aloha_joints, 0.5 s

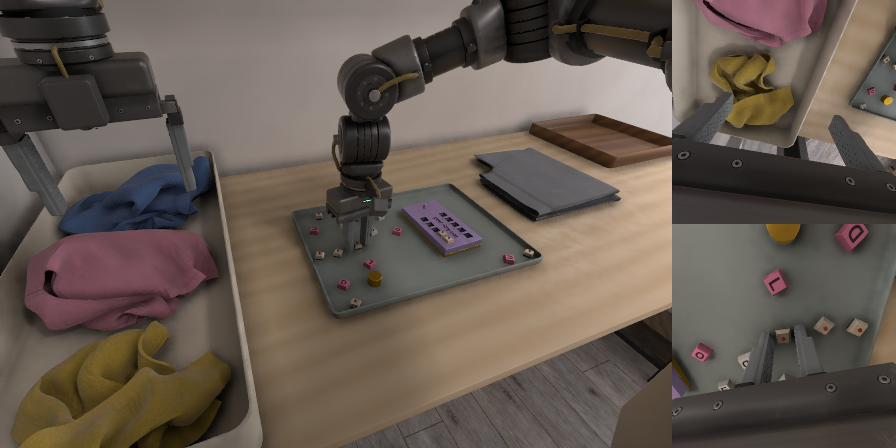R joints 94 46 -117 99 -66 0 159, 507 -360 20, 0 0 -100, 29 96 0, 25. L joints 120 -11 -116 69 -70 39 149, 550 -35 252, 0 0 -100, -36 -93 0, 110. Torso joints 687. Camera 192 21 423, 56 -58 -59, -71 -70 1
[2.096, -0.197, -2.033, 1.211, -1.221, 0.679, 2.607, 1.00, 1.647, 0.795, -2.038, 1.728, -1.156, -0.007, 2.779, 0.23, 0.687]

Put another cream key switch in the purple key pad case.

[2.096, -0.197, -2.033, 1.211, -1.221, 0.679, 2.607, 1.00, 1.646, 0.795, -2.038, 1.726, -1.154, -0.008, 2.778, 0.00, 0.687]
